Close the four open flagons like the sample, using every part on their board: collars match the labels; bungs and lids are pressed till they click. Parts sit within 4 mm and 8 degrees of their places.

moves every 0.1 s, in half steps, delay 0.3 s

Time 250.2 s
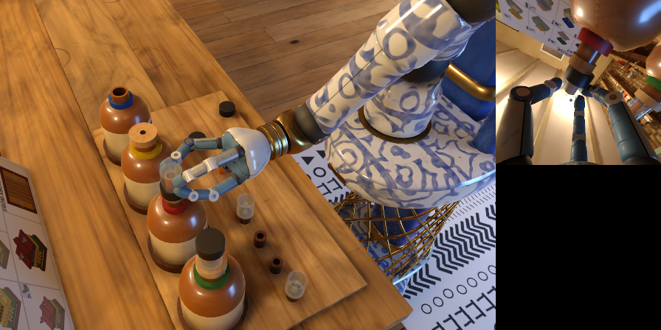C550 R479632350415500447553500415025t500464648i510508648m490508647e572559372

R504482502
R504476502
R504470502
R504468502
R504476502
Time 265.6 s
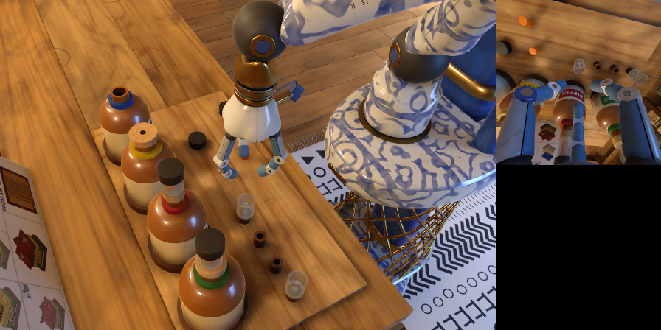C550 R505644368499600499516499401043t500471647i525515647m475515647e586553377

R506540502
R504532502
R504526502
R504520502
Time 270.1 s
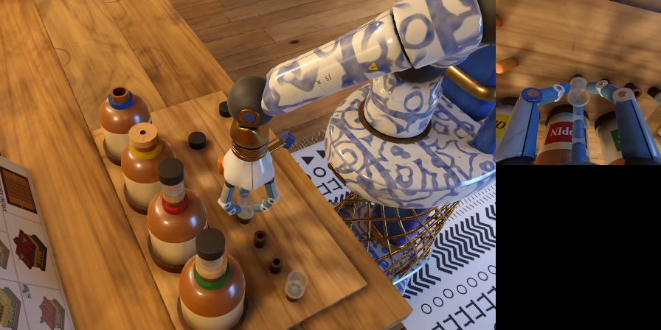C550 R505670368500600500516500401028t500478646i519511646m482511646e578563367

R498412504
R489400506
R478398510
R463408515
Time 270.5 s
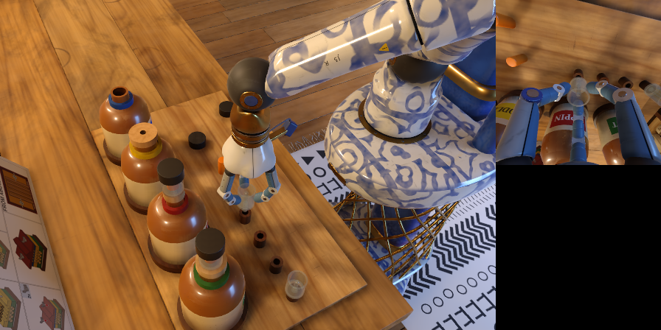C550 R505657368500600500515500401028t500478646i519511646m482511646e582558372

R451416519e443506502
R434430523
R423440529
R413454533499500502500
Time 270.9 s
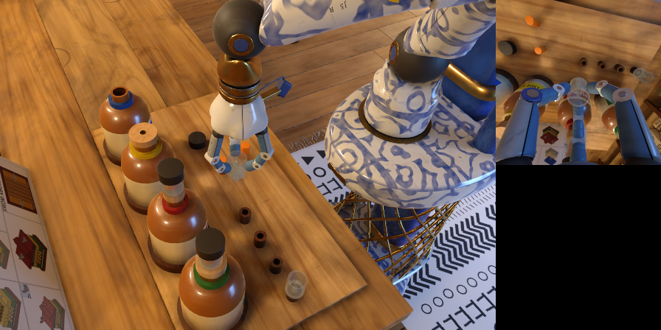C550 R496636371500600500516500401028t500478646i519511646m482511646e580554377

R407464535
R406470534
R406474534
R415482532
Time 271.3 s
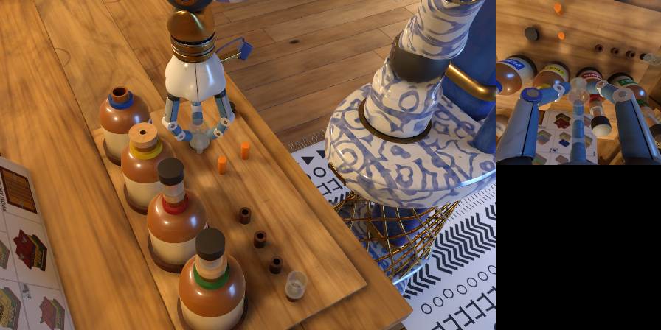C550 R479627377500600500516500401028t500478646i519511646m482511646e564557378

R432492528
R461506516
R485516509
R499512502m512492494
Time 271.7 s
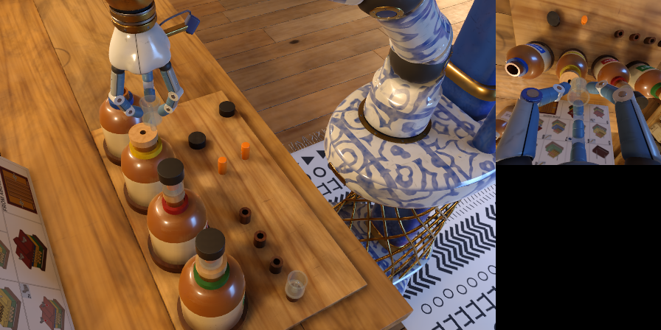C550 R461622383501600500516500401028t500478646i519511646m482511646e546565382

hold
hold
hold
hold
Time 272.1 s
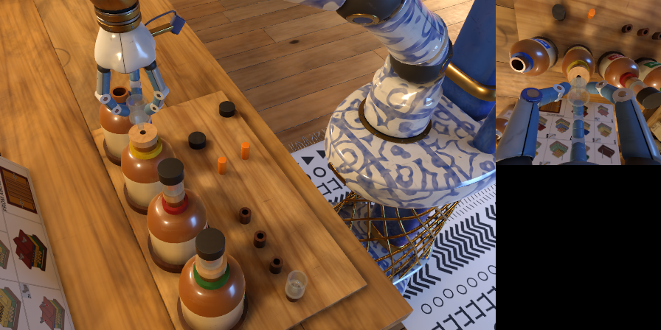C550 R458625384500600500516500401028t500478646i519511646m481510646e543567382

hold
R506502502
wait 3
R506506500503500499500
R506510500505500498500
R504514500505500498500
R504516502
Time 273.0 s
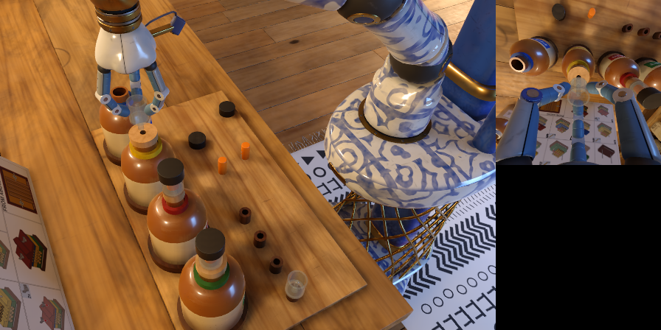C550 R459625384500600501516500401028t500478646i519511646m481510646e543567382

R504522502
R506528502
R504530502
R504524502
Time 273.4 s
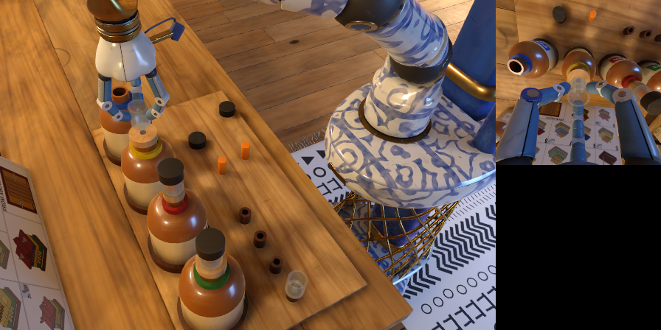C550 R459629383502600503516502401028t500478646i519511646m481510646e543569381

R504514502
hold
hold
R504502502t500506498i493496498m507497498
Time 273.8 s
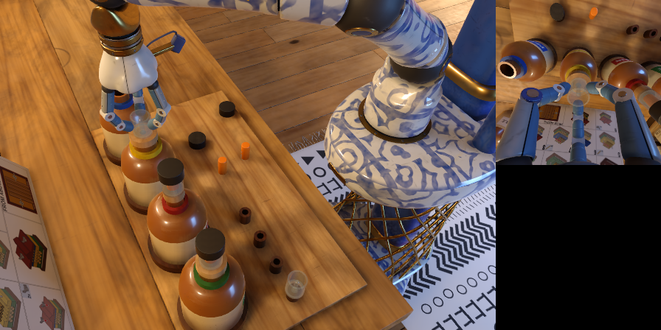C550 R459633383502600503516502401028t500478646i519511646m481510646e543570379

Rt500499500i499500500m501500500
R504500502i501500500m499500500
Rt500498500i501501500m499500500
Rt500498500i502501500m498501500
R506496502t500498500i502501500m498501500
R506482502t500498500
R509466504m498501500
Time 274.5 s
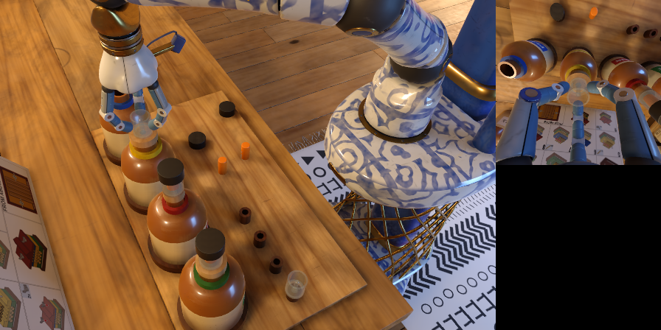C550 R459633383502600503516502401032t500475647i521512647m480511647e543570379

R520456508499500502500i501501500
R537456515m499501500
R556474526497498501500
R573500533
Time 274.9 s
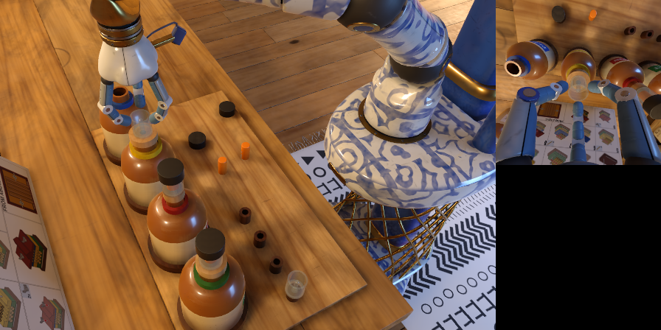C550 R460627384501600503516502401036t500474647i523513647m477512647e545567381

R585526535
R587542536
R581558536502498501500
R571570532
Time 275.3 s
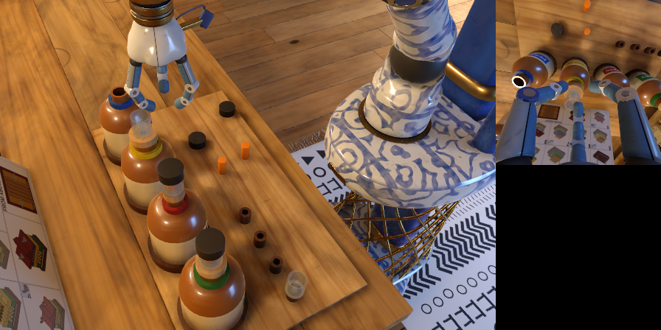C550 R474626390500600500516500401037t500474647i523513647m477513647e558558382

R559582525
R548590520500500500500
R537596515
R527598513e458532476
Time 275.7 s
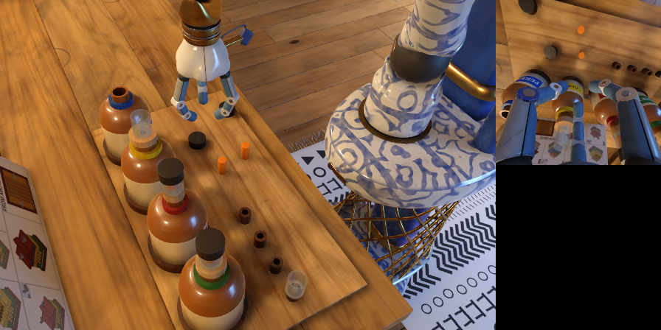C550 R488640396500600500517500402037t500474647i523513647m477513647e568553382

R517594507
R509582504
R506560502
R504536502
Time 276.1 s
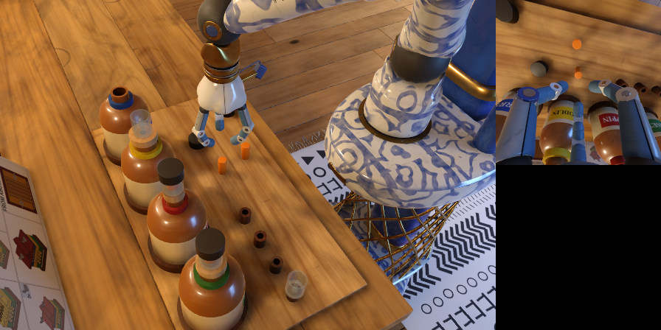C550 R493661399500600500517500402037t500474647i523513647m477513647e564556380

R504514502
R504504502499498502500
hold
hold
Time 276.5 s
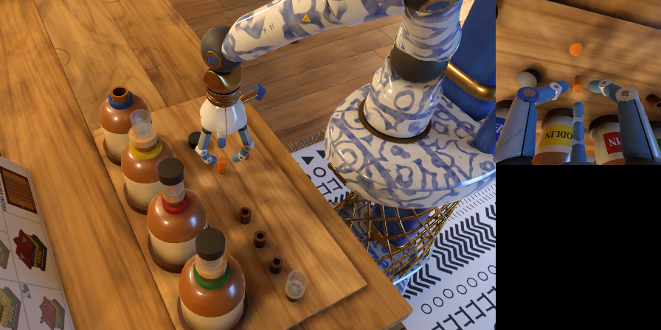C550 R494670399500600500517500402037t500474647i523513647m477513647e560560378

hold
hold
hold
R500498500
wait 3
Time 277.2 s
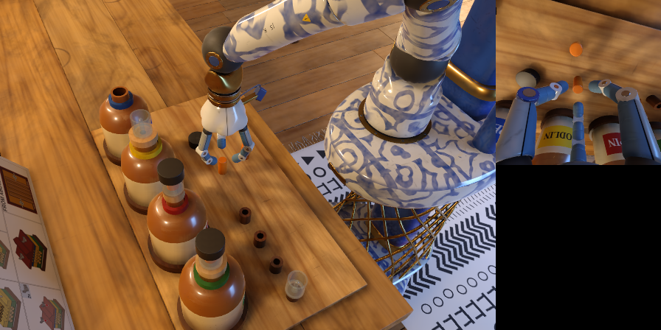C550 R494670399500600500518500402037t500474647i523513647m477513647e560559378

R501510503t500505500i496497500m504498500
R499520502
R500522500t500505500i496497500m504498500
R500516500t500505500i495498500m505497500
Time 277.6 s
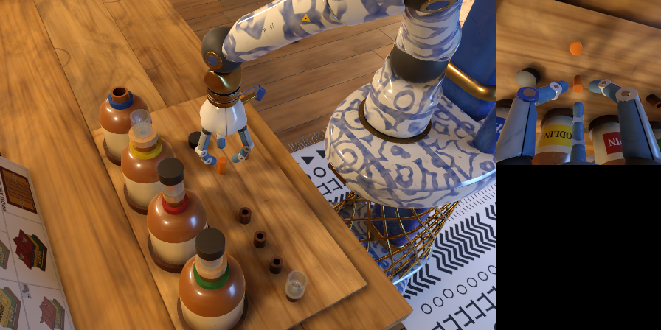C550 R493671399500600500518500402036t500474647i523513647m477513647e560560378

R502508501t500505500i495498500
Rt500505500i495498500m505497500
R504502502t500505500i495497500m505497500
Rt500505500i495497500m505497500
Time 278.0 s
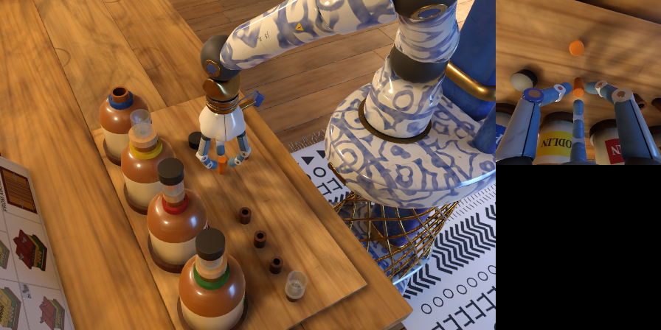C550 R493674399500600500518500402023t500481647i517510647m483510647e558561377

Rt500505500i495497500m505497500
Rt500502499i497498498m503498498
Rt500505496i492495495m508496495
Rt500509495i488493493m512493493
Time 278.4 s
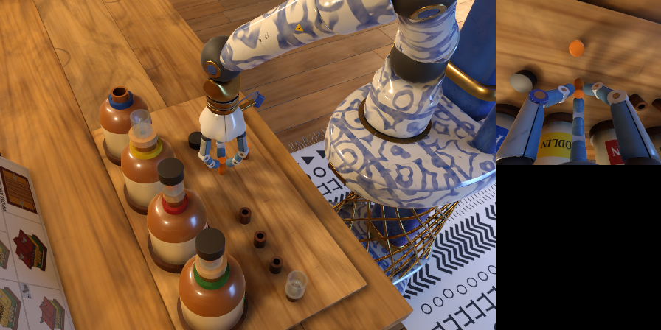C550 R493674399500600500518500402015t500485648i514508648m486508648e558561377

hold
Ri489494494m511494494
hold
hold
R501482503
